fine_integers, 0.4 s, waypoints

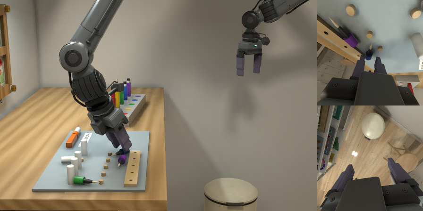R 81 -251 140, 0 0 -100, -17 -99 0, 94. L 47 512 40, -2 -51 -86, 100 -3 0, 29. Base. Camera -761 1309 437, 63 -74 -25, -76 -65 0
8089,-25059,13967,-31274,2686,-50,9400,4656,51212,3998,19566,18972,-5350,2860,0,0,0

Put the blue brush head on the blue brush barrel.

8030,-24970,13947,-31263,2684,-37,9400,4533,51325,2953,19631,18959,-5312,2860,0,-3,-2
